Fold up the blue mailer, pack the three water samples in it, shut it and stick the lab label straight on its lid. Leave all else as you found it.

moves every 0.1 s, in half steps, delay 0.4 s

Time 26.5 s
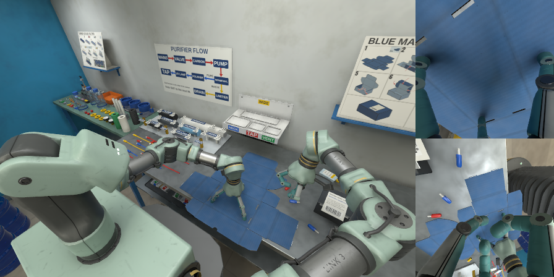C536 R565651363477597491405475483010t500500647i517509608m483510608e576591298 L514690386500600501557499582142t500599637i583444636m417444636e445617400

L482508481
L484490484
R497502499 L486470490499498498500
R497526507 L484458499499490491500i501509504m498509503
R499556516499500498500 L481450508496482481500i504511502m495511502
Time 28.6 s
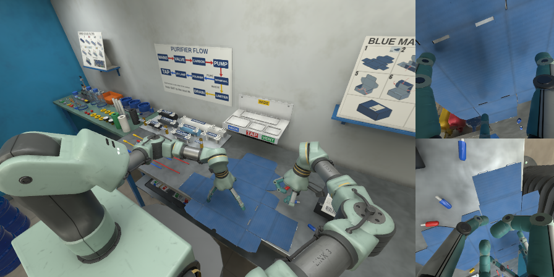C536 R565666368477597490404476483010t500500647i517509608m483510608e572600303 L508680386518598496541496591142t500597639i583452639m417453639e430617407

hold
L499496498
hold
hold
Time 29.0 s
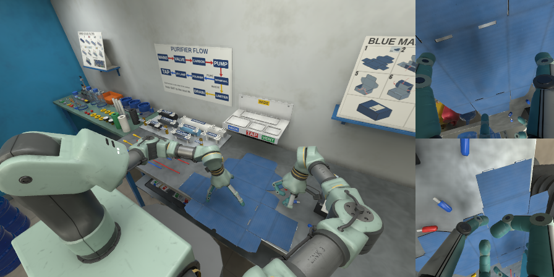C536 R566673370477597490404476483010t500500647i517509608m483510608e571604306 L507677387526597495534496594142t500597639i583452639m417453639e423619408

hold
hold
L499498498
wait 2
Lt500493504i496502503m503501503
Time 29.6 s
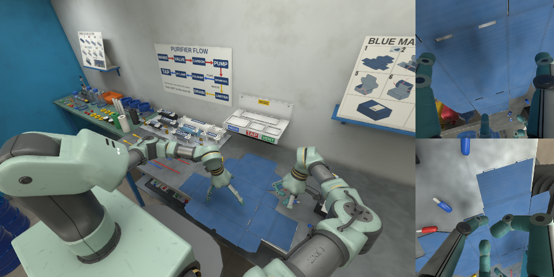C536 R566673370477597490404476483010t500500647i517509608m483510608e570604306 L507677387526596495533496594142t500597639i583452639m417453639e423619408

L499498498t500465516i483508510m514508510
Lt500430517i455522517m539523517
Lt500404503i444528515m558534515
Lt500402477i448526508m555532508
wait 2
Lt500494496i493504498m507504498
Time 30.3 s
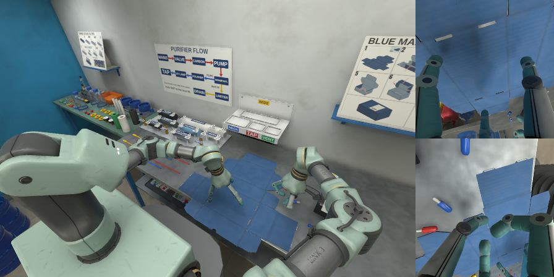C536 R566673370477597490404476483010t500500647i517509608m483510608e570604306 L507677387526596495533496594136t500566654i569459648m429459648e423619408

Lt500506505i491507492m509505491
Lt500516510i492508476m505503475
Lt500526513i498506459m502501460
Lt500520508i507500460m493496462
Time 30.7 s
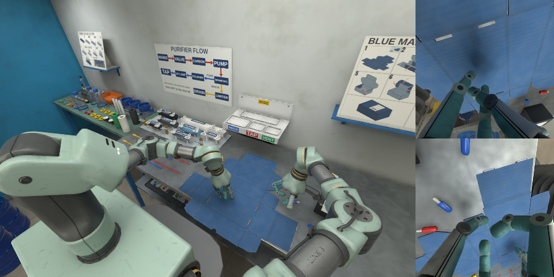C536 R566673370477597490404476483010t500500647i517509608m483510608e570604306 L507677387526596495533496594034t500471633i519484657m481490656e423619408

Li506496475m493494474
Lt500512506i501496488
Lt500507502i502498495m498497495
hold
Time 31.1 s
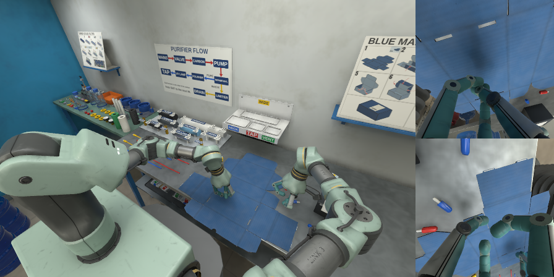C536 R566673370477597490404476483010t500500647i517509608m483510608e570604306 L507677387526596495533496594010t500479639i507493643m493496641e423619408

L499514498
L502544499t500502501i501499499
L502562499
L502560499
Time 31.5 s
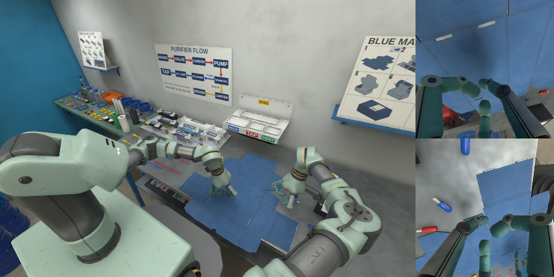C536 R566673370477597490404476483010t500500647i517509608m483510608e570604306 L507677387526596495533496594011t500496645i515491611m484491609e423619408

L501548497
L499538498
L499528498
L497526495
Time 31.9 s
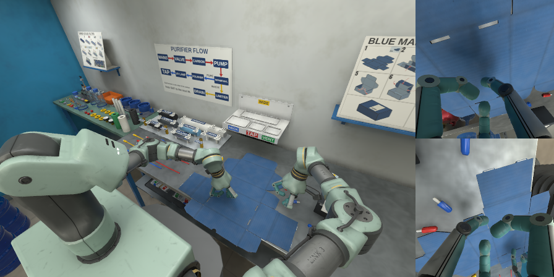C536 R566673370477597490404476483010t500500647i517509608m483510608e570604306 L507682387526596495533496594009t500500647i516491608m484490608e423622407

hold
hold
L493522490t500505504
Lt500507505
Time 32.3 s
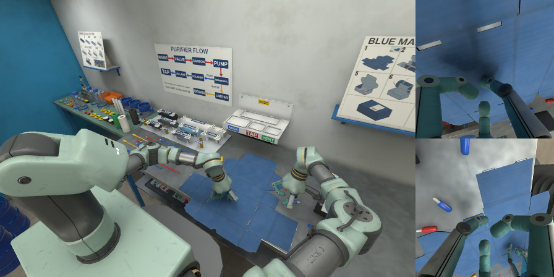C536 R566673370477597490404476483010t500500647i517509608m483510608e570604306 L508687388527596495533495594011t500497645i516490608m484490608e423625405

Lt500508506
R497522502 L493524490t500509506
R492568510 L495530489t500510507
R487594514 L495534489t500511507
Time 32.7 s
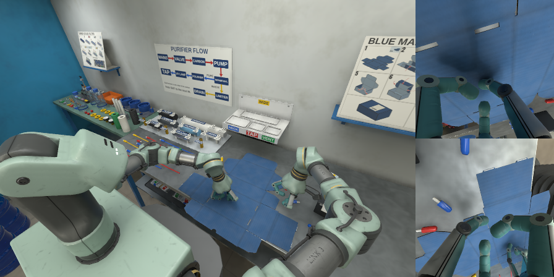C536 R566673370477597490404476483010t500500647i517509608m483510608e570604307 L508687388527596495533495594013t500495643i516490608m484490608e423625405

R489588512 L495534489t500513508
R491560508 Lt500514509
R490530507 Lt500515509
R484512509 Lt500517510
R477502513 Lt500518510
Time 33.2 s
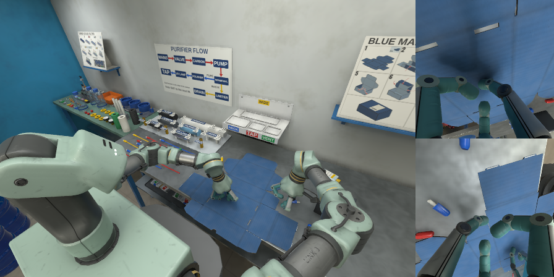C536 R565681371477597490404476483010t500500647i517509608m483510608e568609309 L508687388527596496533495594013t500494643i516490608m484490608e423626405

R476502514 Lt500520511
Rt500497502 Lt500520511
Rt500497502 Lt500521511
Lt500522511
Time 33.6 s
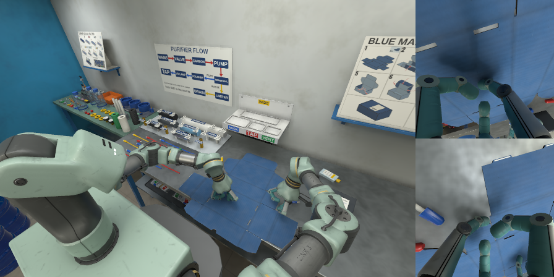C536 R563688373477597490404476483011t500502645i517509608m483510608e565613311 L508687389527596496533495594014t500494642i516490608m484490608e424626405

Rt500498502 Lt500523511
Lt500524512
Lt500525512
R488504508 Lt500525512
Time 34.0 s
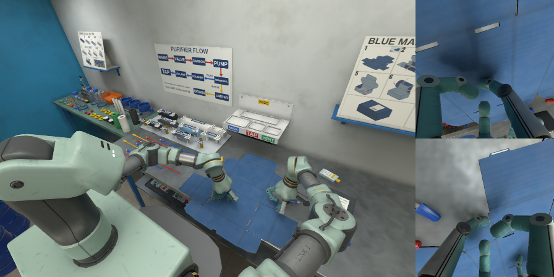C536 R562688373478597490404477484010t500501646i517509608m483510608e564613312 L508687388527596496533495594013t500495643i516490608m484490608e424626405

Lt500526512
R487496509t500498502
R487486509 Lt500526511
R485472510t500498501
R485458513t500499500
R480444516503500505500t500501499 Lt500527511
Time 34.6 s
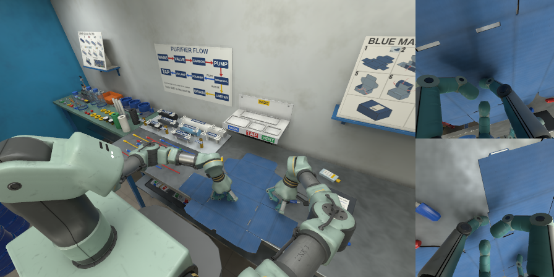C536 R562687373478597490404477484010t500500647i517509608m483510608e564613313 L508687388527596495533495594012t500496645i516490608m484490608e424625405

R472436519507500507500t500505498
R469444519
R474462515505500507500 Lt500528511
Rt500510495 Lt500529511
